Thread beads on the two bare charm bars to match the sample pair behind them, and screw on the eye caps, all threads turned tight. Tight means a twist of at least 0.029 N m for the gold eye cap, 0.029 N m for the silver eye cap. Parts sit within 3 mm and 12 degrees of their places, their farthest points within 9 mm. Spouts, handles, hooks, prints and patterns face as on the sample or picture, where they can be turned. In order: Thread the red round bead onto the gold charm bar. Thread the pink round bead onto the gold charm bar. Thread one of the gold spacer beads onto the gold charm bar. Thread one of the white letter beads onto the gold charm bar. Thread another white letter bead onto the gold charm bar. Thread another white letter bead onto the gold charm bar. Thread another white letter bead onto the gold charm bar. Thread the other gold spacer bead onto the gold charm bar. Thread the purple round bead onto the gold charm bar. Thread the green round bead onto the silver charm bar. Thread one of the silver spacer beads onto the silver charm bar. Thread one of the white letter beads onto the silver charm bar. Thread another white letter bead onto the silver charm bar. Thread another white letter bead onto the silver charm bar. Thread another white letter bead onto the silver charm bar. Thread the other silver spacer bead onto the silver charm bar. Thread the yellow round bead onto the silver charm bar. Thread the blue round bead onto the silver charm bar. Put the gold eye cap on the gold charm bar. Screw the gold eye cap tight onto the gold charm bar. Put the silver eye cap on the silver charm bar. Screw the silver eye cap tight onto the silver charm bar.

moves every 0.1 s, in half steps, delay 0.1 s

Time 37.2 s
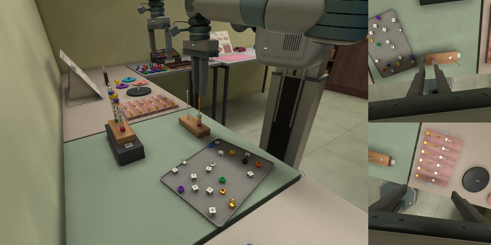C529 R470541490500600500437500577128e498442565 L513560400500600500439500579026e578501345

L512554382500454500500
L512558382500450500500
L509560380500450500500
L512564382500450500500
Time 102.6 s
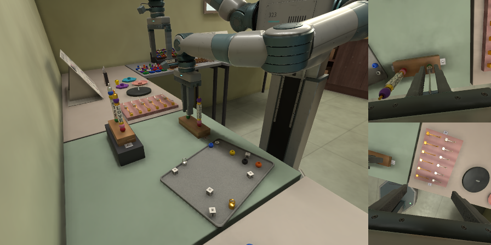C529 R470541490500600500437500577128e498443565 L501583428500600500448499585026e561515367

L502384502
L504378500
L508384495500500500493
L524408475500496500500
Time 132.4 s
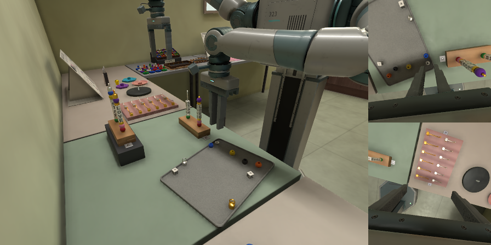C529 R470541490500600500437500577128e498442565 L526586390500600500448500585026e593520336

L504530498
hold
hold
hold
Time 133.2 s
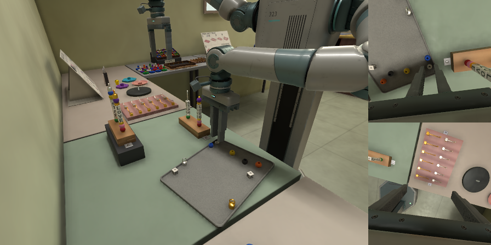C529 R470541490500600500437500577128e498442565 L527596389500600500448500585026e594524336

L502522500
L502516502
L502508502
hold
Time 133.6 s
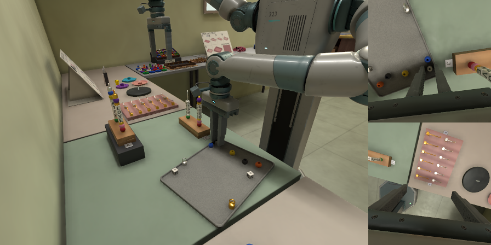C529 R470541490500600500437500577128e498442565 L527598389500600500448500585026e594526337

L502500500
L502500500500500500485
hold
hold
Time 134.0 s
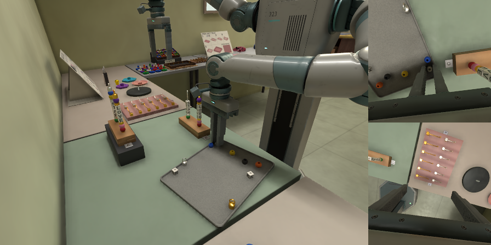C529 R470541490500600500437500577128e498442565 L527599389500600500448500585015e594526337

hold
L504494500
L504472500500500500496
L502444500
L497410506
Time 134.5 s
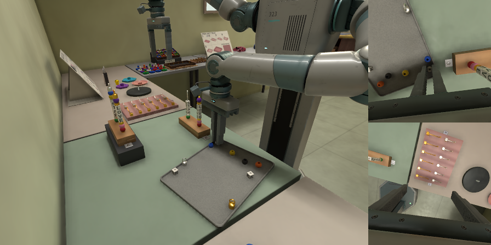C529 R470541490500600500437500577128e498442565 L527595389500600500448500585015e594524336

L492384515
L487368526
L482364534
L475370545
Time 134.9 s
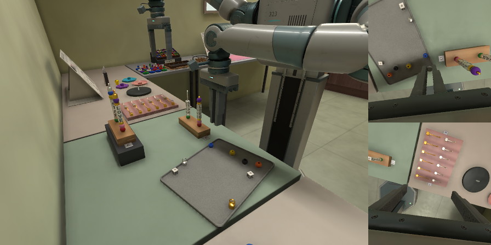C529 R470541490500600500437500577128e498442565 L525574393500600500448500585015e589512337

L468380556
L454402575
L443428593
L433458608
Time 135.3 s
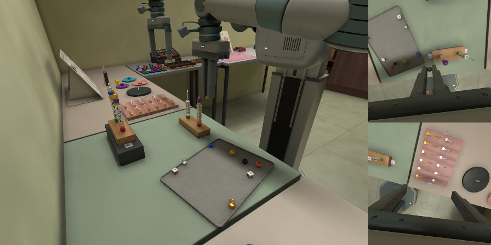C529 R470540490500600500437500577128e498442565 L517556405500600500448500585015e577501346

L430480614
L433498608
L442510595
L461520567
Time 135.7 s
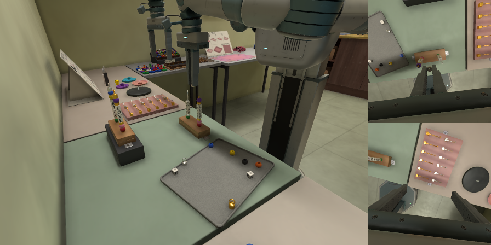C529 R470541490500600500437500577128e498442565 L503555425501600500448501585015e562499363

L478524541
L492518517
hold
hold
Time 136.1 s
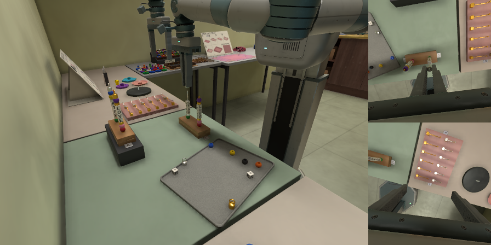C529 R470541490500600500437500577128e498442565 L501558429500600500448500585015e559501367

hold
L504504502
L506510499
L506516499
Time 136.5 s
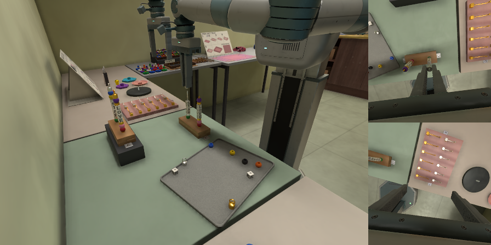C529 R470541490500600500437500577128e498442565 L501559429500600500448500585015e559501367

L504518500
L504526500
L502536500
L502546500
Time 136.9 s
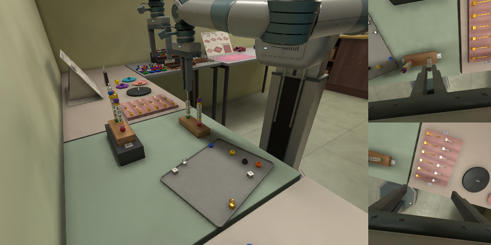C529 R470541490500600500437500577128e498442565 L502563429500600500448500585015e560504367

L502548500
L504540500
L504524500500500502511
L502510500
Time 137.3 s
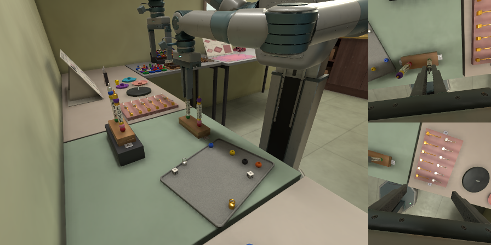C529 R470541490500600500437500577128e498442565 L502571429500600500448500585026e560508367

hold
hold
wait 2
L504472500
L504444498
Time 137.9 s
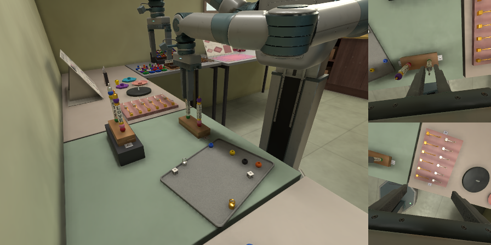C529 R470541490500600500437500577128e498442565 L502571429500600500448500585026e560508367

L507420493
L512416485
L532432458
L549452428
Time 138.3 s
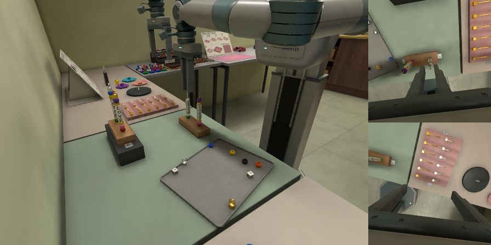C529 R470541490500600500437500577128e498442565 L503557426499600500448500585026e562500364

L564478405
L571496392
L575514391
L573530394
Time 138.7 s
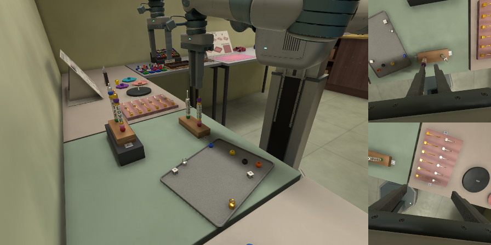C529 R471540490500600500437500577128e498442565 L515556408499600500448499585026e575500348

L570546398
L566562402
L563574409
L561582413
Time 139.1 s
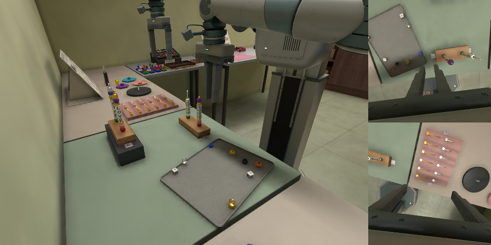C529 R470541490500600500437500577128e498442565 L525564393499600500448499585026e590507335

L556590418
L552594424
L544592437
L535586452
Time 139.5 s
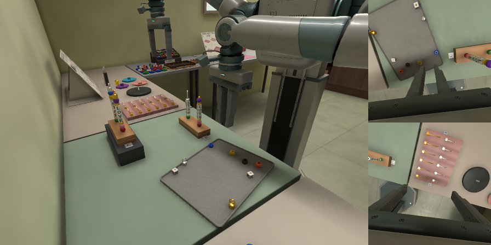C529 R471541490500600500437500577128e498442565 L534580379500600500448499585026e604516329

L523568469
L512550485
L506526495
hold
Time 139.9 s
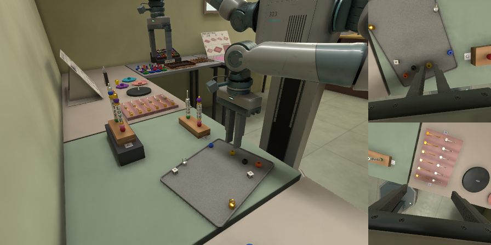C529 R470541490500600500437500577128e498442565 L537592374500600500448500586026e609522328

L502502500
hold
hold
L502508500
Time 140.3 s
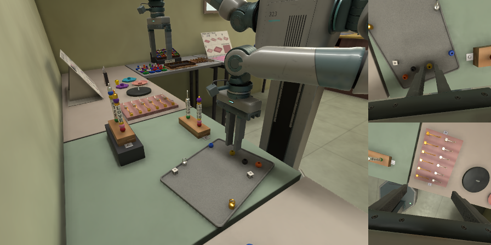C529 R470541490500600500437500577128e498442565 L537592374500600500448500585026e609522328

L502520500
L502528500
L504530500
L504526500
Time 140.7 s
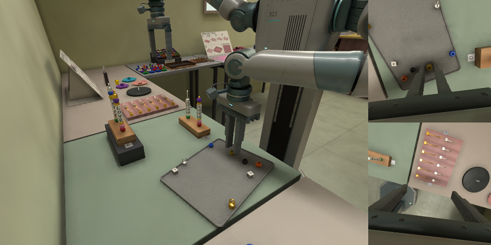C529 R470541490500600500437500577128e498442565 L537597374500600500448500585026e609524328

L504520500
L502510500
hold
hold
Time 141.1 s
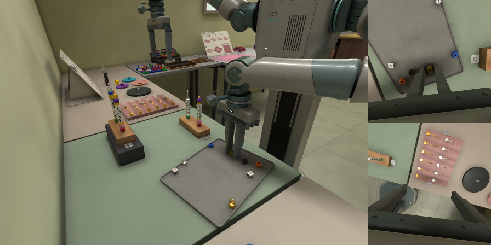C529 R470541490500600500437500577128e498442565 L537599374500600500448500585026e609526328

L502498500500500500488
hold
hold
hold
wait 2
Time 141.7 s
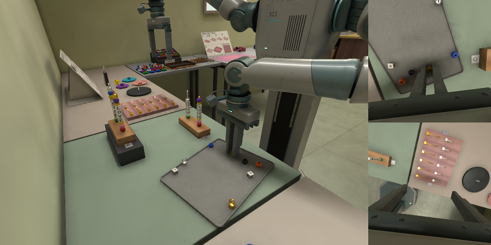C529 R470541490500600500437500577128e498442565 L537599374500600500448500585017e609526328

L502494500
L502474500
L500448504
L492418517
L482396534
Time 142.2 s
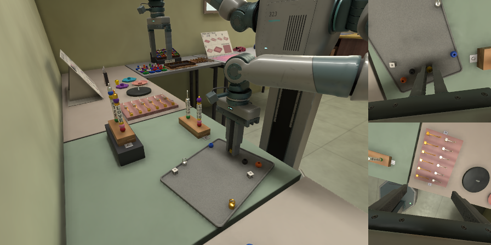C529 R470541490500600500437500577128e498442565 L537592374500600500448500585017e608522328

L468388554
L459388567
L454396575
L450402582
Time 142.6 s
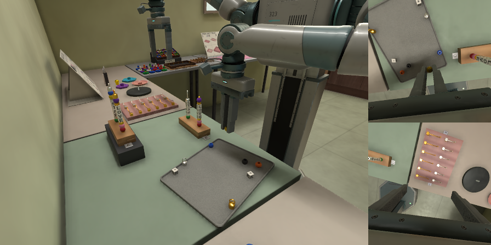C529 R470541490500600500437500577128e498442565 L530573385500600500448500585017e596512332

L447410586
L443418593
L438434599
L435448605
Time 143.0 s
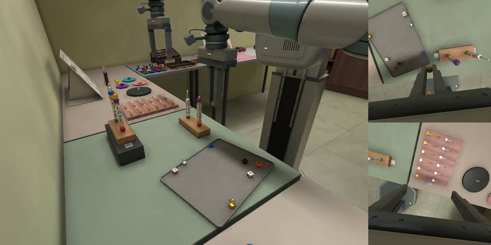C529 R470541490500600500437500577128e498442565 L520559401500600500448500585017e581503343

L431466612
L431480612
L437498605
L445510590
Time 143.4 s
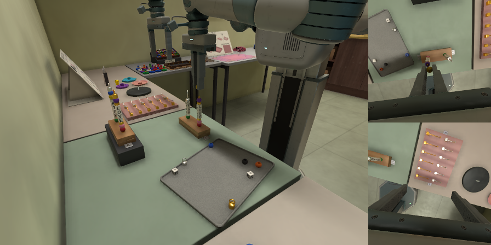C529 R470541490500600500437500577128e498442565 L507555420501600500448500585017e565500359

L462520562
L478524537
L492518515
hold
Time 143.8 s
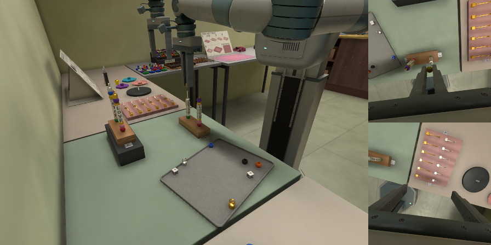C529 R470541490500600500437500577128e498442565 L502558428500600500448500585017e560501367

hold
hold
L502504502
L502510500
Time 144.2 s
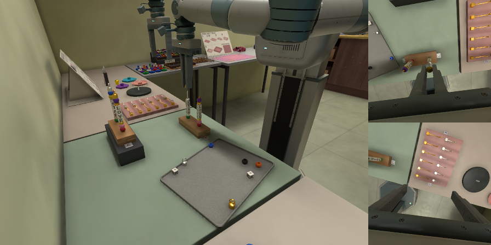C529 R470541490500600500437500577128e498442565 L501559429500600500448500585017e560502367

L504514500
L504514498
L504520500
L502528500
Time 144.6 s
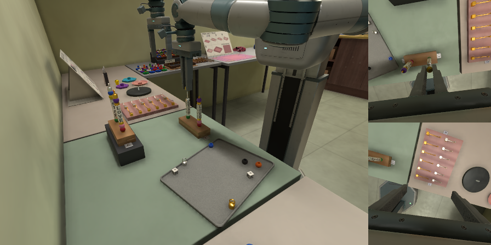C529 R470541490500600500437500577128e498442565 L502562429500600500448500585017e560503367

L502536500
L502538500
L504532500
L504520500500500500509
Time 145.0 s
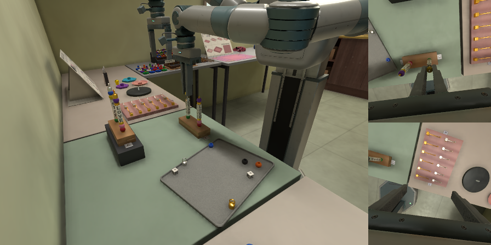C529 R470541490500600500437500577128e498442565 L502569429500600500448500585017e560507367

L502508500
hold
hold
hold
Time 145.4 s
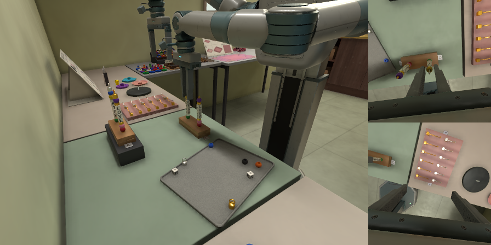C529 R470541490500600500437500577128e498442565 L501570429500600500448500585026e560508367

hold
L504472500
L504444498
L507422491
L514422476
L529438447
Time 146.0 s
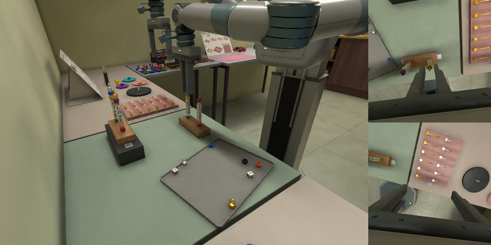C529 R470541490500600500437500577128e498442565 L502559427500600500448500585026e561502366

L541460413
L551482390
L556498381
L558518383
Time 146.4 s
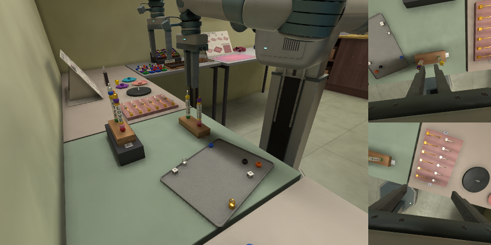C529 R470541490500600500437500577128e498442565 L508555413500600500448500585026e571499352

L555538390
L546568405
L538592422
L530610439
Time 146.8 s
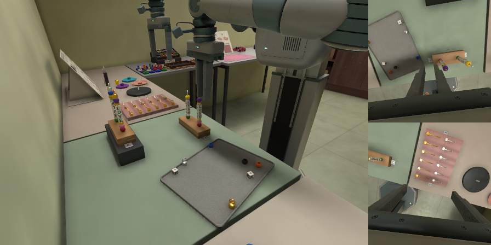C529 R471540490500600500437500577128e498442565 L518565393500600500448500585026e584506340

L523618453
L518614466
L514602476
L510578485
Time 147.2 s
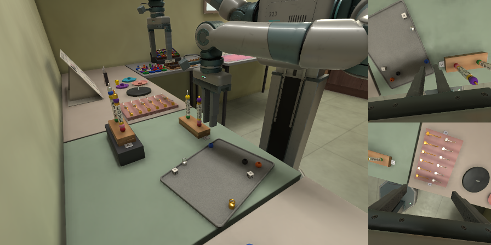C529 R470541490500600500437500577128e498442565 L521585386500600500448500585026e590518337

L507554491
L504528498
hold
L502502500
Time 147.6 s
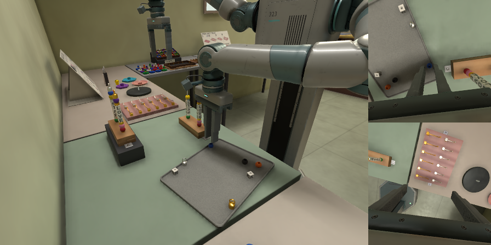C529 R470541490500600500437500577128e498442565 L521592385500600500448500585026e591522337

hold
hold
L502508500
L502516498
L502524500
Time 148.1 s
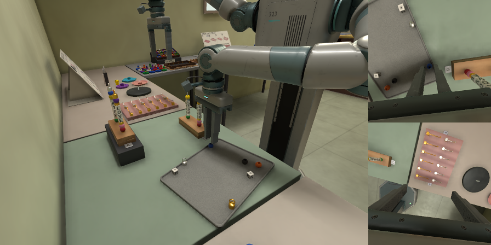C529 R470541490500600500437500577128e498442565 L521594385500600500448500585026e592523337

L502526500
L502522500
L502516500
hold
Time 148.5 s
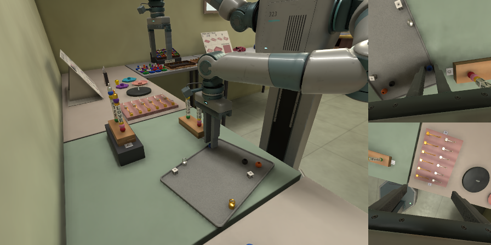C529 R470541490500600500437500577128e498442565 L521598385500600500448500585026e592525338

hold
hold
L502498500500500500487
hold
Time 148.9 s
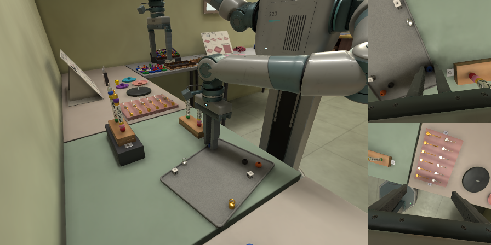C529 R470541490500600500437500577128e498442565 L521599385500600500448500585022e592525338

hold
hold
L502484500
L502460500
L500426504
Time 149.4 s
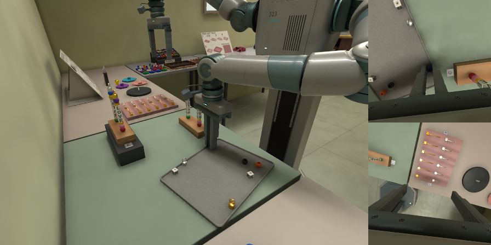C529 R470541490500600500437500577128e498442565 L521597385500600500448500585017e592524338

L497394512
L494374523
L489366533500500500500
L485368544
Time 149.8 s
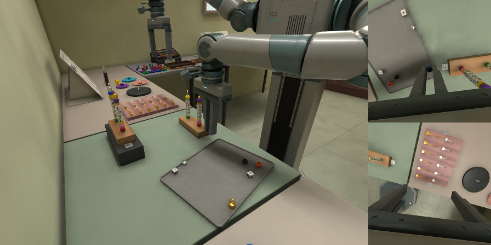C529 R470541490500600500437500577128e498442565 L520580387500600500448500585017e588513338

L480372554
L472390573
L462416595
L454446612
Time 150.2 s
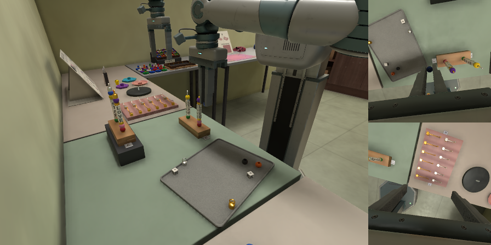C529 R470540490500600500437500577128e498442565 L514557400500600500448500585017e578501345

L449470624
L449490622
L454504614
L463516588
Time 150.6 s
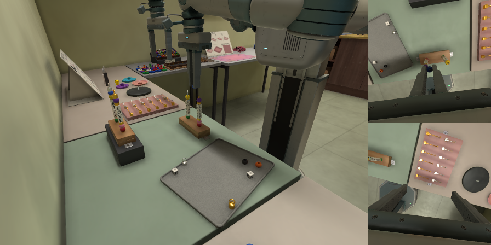C529 R470541490500600500437500577128e498442565 L506554419501600500448501585017e564498361

L478524559
L489522529
L497514512
hold
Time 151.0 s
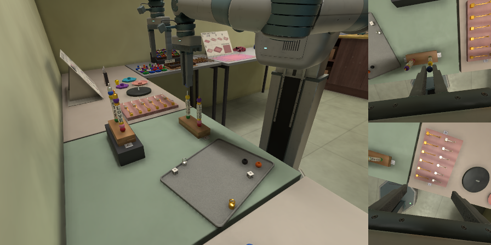C529 R470541490500600500437500577128e498442565 L502558429500600500448500585017e560500367

hold
hold
L504504498
L504510498
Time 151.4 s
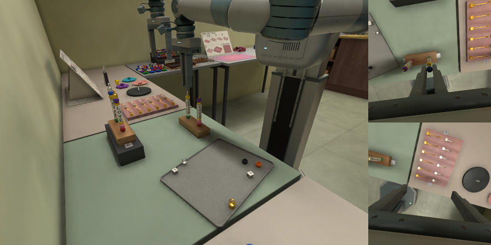C529 R470541490500600500437500577128e498442565 L501558429500600500448500585017e560500367

L504514498
L502516498
L502522500
L502528500
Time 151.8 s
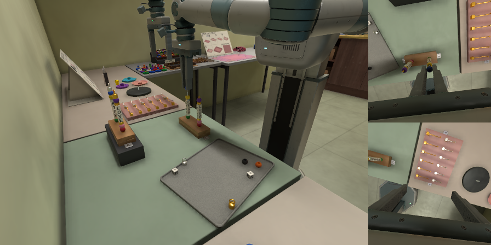C529 R470541490500600500437500577128e498442565 L501561429500600500448500585017e560502367

L504526500
L504518500500500502510
L504508500500500500509
L504502500500500500500
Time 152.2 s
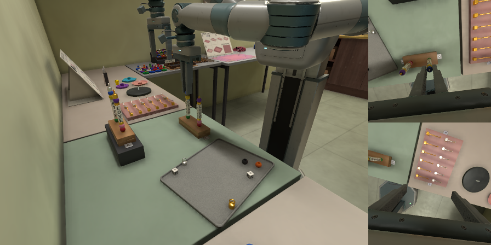C529 R470541490500600500437500577128e498442565 L501565429500600500448500585027e560505367

L502500500
hold
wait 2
L504472500
L506450495
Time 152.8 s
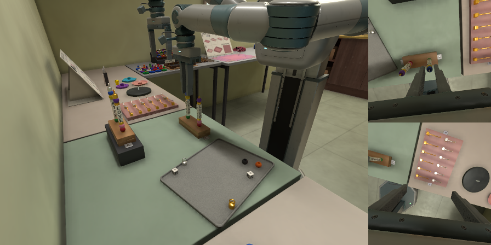C529 R470541490500600500437500577128e498442565 L501566429500600500448500585026e560504367

L509442473
L516456444500502500500
L524484409500506500500
L530508386500508500500
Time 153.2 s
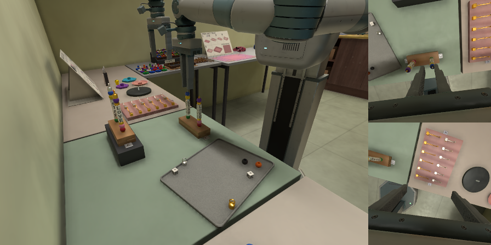C529 R470541490500600500437500577128e498442565 L503557423500600500449500586026e564500361

L533524372500508500500
L534530370500508500500
L534534370500510500500
L535534372500510500500
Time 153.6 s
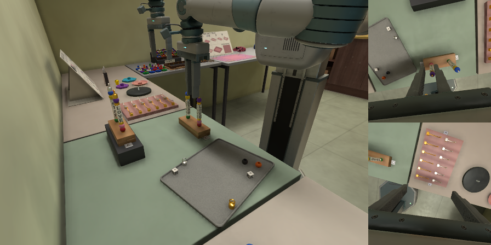C529 R470541490500600500437500577128e498442565 L509562398500600500454499589026e576503347

L535534372500510500500
L534532370500510500500
L534534370498510500500
L534532370498510500500
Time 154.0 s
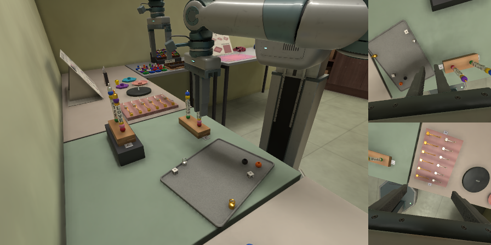C529 R470541490500600500437500577128e498442565 L514568375500600501459499591026e590507336

L534532370498510500500
L534534370500510500500
L534536370500510500500
L533538372500510500500
